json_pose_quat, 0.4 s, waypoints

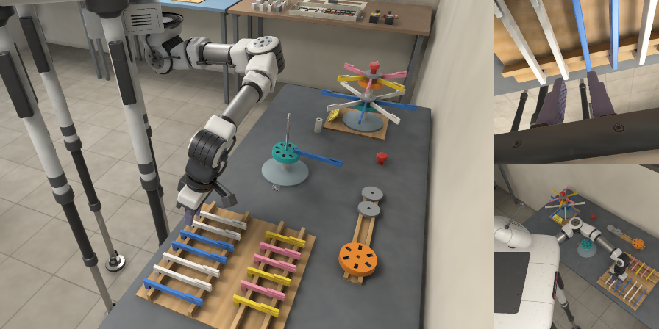R 224 -507 887, -21 17 -96, -62 -79 0, 28. Base. Camera 187 -1162 1538, 21 76 -61, 96 -27 -1
{"arm": {"position": [0.224, -0.507, 0.887], "rotation": [0.045, -0.937, 0.323, 0.126], "gripper": 0.028}, "base": [0.000, 0.000, 0.000]}

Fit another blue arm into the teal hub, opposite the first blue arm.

{"arm": {"position": [0.206, -0.517, 0.847], "rotation": [0.044, -0.937, 0.325, 0.123]}}
